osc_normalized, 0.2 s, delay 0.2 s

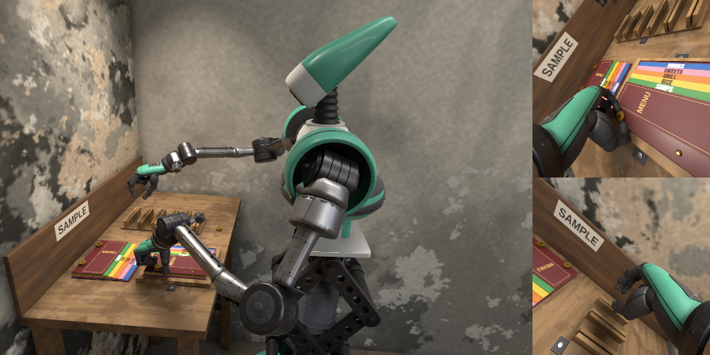R 606 -181 998, 33 6 -94, 93 17 34, 21, tips 15 29 125, 24 65 125, 6 65 125, -10 40 66, -21 39 60. L 456 90 887, -1 0 -100, -82 58 1, 12, tips 17 -28 107, 17 -66 108, 6 -43 72, -10 -42 62, -21 -39 56. Base. Camera 144 908 1500, 2 -94 -35, -100 -4 6

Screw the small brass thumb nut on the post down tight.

[0.000, 0.000, 0.000, 0.000, 0.000, 0.000, 0.55, 0.000, 0.000, 0.000, 0.000, 0.000, 0.000, 0.000, 0.000, 0.000, 0.000, 0.000, 0.000, 0.000, 0.000, 0.000, -0.008, 0.002, 0.005, -0.001, 0.008, 0.660, 0.75, 0.000, 0.000, 0.000, 0.000, 0.000, 0.000, 0.000, 0.000, 0.000, 0.000, 0.002, 0.006, 0.005, 0.001, 0.010, 0.000, 0.000, 0.000]
